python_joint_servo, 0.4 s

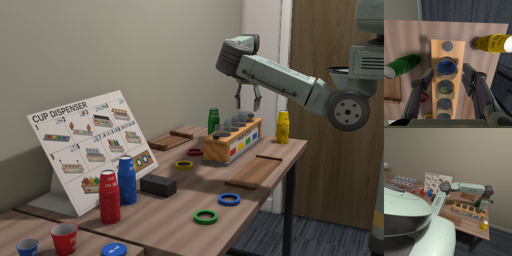R joints -4 109 89 88 71 92 5, 636 -364 155, 0 0 -100, -100 -1 0, 64. Torso joints 618. Base. Camera 125 1189 507, 42 -87 -26, -90 -44 -1
arm.servo_j([-0.077, 1.911, 1.548, 1.539, 1.235, 1.601, 0.089])
arm.gripper.move(0.064)
torso.move(0.618)
base.move(0.000, 0.000, 0.000)

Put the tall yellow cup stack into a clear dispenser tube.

arm.servo_j([-0.003, 1.937, 1.504, 1.622, 1.207, 1.616, -0.678])
arm.gripper.move(0.057)
torso.move(0.616)
